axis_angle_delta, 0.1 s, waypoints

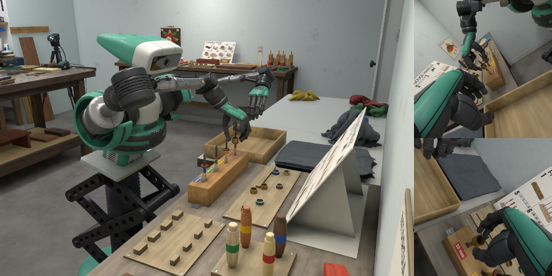R 448 67 127, 0 0 -100, 87 50 0, 28, tips 15 25 125, 24 69 126, 7 68 126, -10 42 60, -22 41 55. L 427 291 150, 3 -34 -94, -8 94 -34, 34, tips 15 -22 125, 21 -71 125, 4 -71 126, -12 -72 122, -27 -74 109. Base. Camera 901 -1038 524, -43 84 -32, 89 45 0

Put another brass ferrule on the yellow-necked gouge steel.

right position: 0.0 0.0 0.3; rotation: 0.50 -0.16 -0.85 0.8; gripper: 3.0; thumb: 0.0 -0.1 0.0; index: 0.0 0.1 0.0; ring: 0.0 0.0 0.4; little: 0.1 -0.2 0.3
left position: 0.0 0.0 0.0; rotation: 0.46 -0.02 0.89 0.3; gripper: 3.4; thumb: 0.0 0.0 0.0; index: 0.0 0.0 0.0; middle: 0.0 0.0 0.0; little: 0.0 -0.1 0.0
base: 0.0 0.0 0.0
